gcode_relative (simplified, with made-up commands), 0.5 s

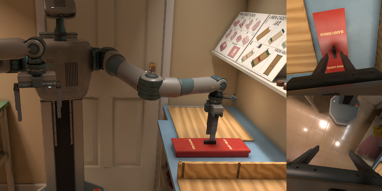R 510 -114 274, 0 0 -100, 0 100 0, 128. L 475 666 91, -1 -2 -100, 97 -25 0, 51. Base. Camera 1619 -95 694, -90 32 -30, 32 95 4

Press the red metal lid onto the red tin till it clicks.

T2 G91 G1 X-53.4 Y-57.5 Z49.4
